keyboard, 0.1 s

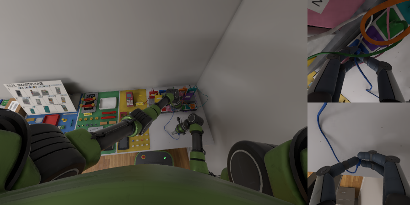R 197 909 217, 0 100 1, 95 0 31, 0, tips 0 -9 129, 12 6 130, -12 11 132. L 175 900 427, -3 98 20, 74 16 -65, 0, tips 0 4 141, 12 -9 147, -12 7 141. Base. Head 3 62. Camera 953, 0 88 47, 100 0 0

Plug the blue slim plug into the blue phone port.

R> x1 L> r1
